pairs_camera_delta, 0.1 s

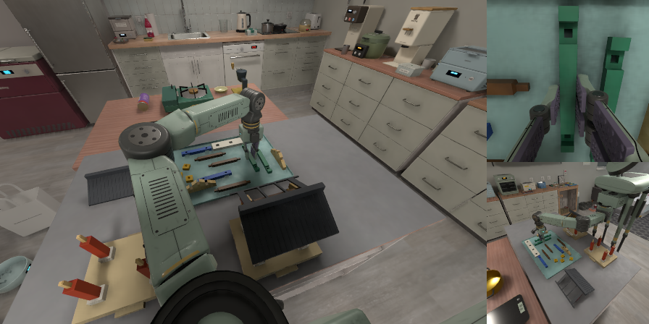R 30 -32 758, 1 72 70, 94 -24 24, 17. Base. Camera 1333, 0 -72 -70

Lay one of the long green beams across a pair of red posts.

position x=+0 y=-7 z=-7 grip=-8 | base forward=+0 left=+0 turn_left=+0.0
